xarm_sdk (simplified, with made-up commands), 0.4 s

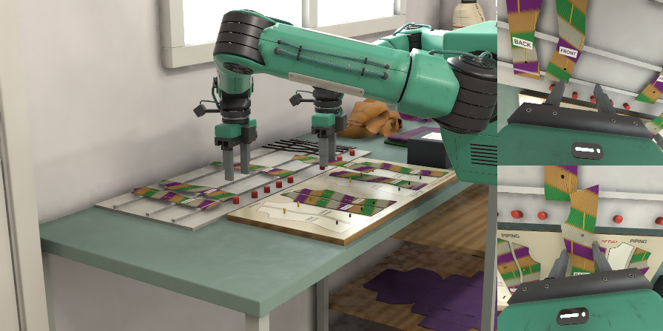R 508 -86 60, 0 0 -100, 14 -99 0, 48. L 637 129 62, 0 0 -100, -1 -100 0, 57. Base. Camera -311 1580 532, 52 -82 -25, -85 -53 -2
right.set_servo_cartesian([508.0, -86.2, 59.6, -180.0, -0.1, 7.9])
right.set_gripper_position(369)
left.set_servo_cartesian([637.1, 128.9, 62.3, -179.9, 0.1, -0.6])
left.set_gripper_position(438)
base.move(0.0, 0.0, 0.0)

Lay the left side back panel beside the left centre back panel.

right.set_servo_cartesian([426.8, -64.1, 53.3, -179.9, 0.2, 7.9])
right.set_gripper_position(330)
left.set_servo_cartesian([722.2, 155.0, 52.2, -179.7, -0.4, 5.5])
base.move(-0.1, -0.1, 0.0)
